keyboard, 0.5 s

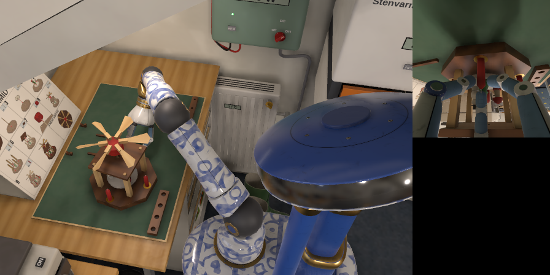R -250 1172 937, -28 79 -54, 58 -31 -76, 21, tips 0 -18 146, 16 9 146, -16 9 147. Base. Camera 2062, 0 77 64, 100 0 0

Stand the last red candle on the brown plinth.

> d19 r31 w74 i1 e6 z24 thumb 0 -12 0 index 10 6 0 middle -10 6 0
